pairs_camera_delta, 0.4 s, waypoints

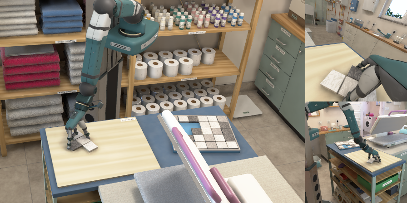R -323 176 1821, 16 93 32, -74 33 -59, 62, tips 11 -5 124, 17 99 126, 7 45 62. Base. Camera 2099, 10 -82 -57

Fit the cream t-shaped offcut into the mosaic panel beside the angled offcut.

position x=+18 y=-25 z=-10 rotation rx=-0.7 ry=+0.1 rz=+0.2 grip=-15 thumb thumb_x=+9 thumb_y=+40 thumb_z=+0 index index_x=+0 index_y=-39 index_z=+1 middle middle_x=+0 middle_y=-1 middle_z=+1 | base forward=+0 left=+0 turn_left=+0.0
